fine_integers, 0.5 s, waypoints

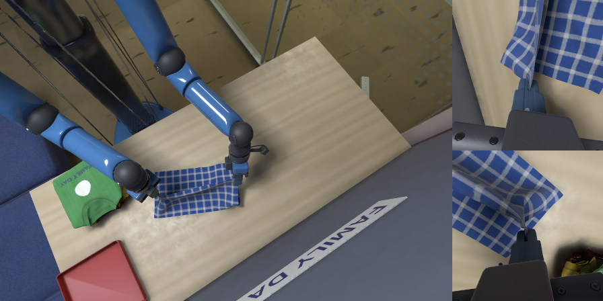R 482 -34 89, 11 -2 -99, 37 -93 6, 2. L 608 245 95, 39 -26 -88, -80 37 -47, 2. Base. Camera 721 128 993, -25 15 -96, 54 84 0
48235,-3416,8933,30363,5880,1678,201,60800,24497,9545,-15216,24286,-6588,178,0,0,0

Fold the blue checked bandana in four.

45805,-2429,6827,30421,5892,1550,0,58114,25808,7102,-14926,23967,-7304,0,-6,-12,-3
